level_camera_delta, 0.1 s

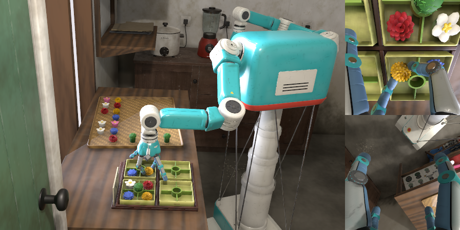R 363 512 1851, 0 100 0, -94 0 -33, 126, tips 0 -73 123, 72 0 123, 0 72 123, -72 0 123. L -52 748 1101, -1 100 2, -69 1 -72, 29, tips 0 21 123, 90 0 114, 0 -22 123, -93 0 112. Base. Camera 792, 2 43 90, 100 -5 0

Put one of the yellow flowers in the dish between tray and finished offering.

R500500500 L500510500500500500485t500498499i500500500m500504498r500500500
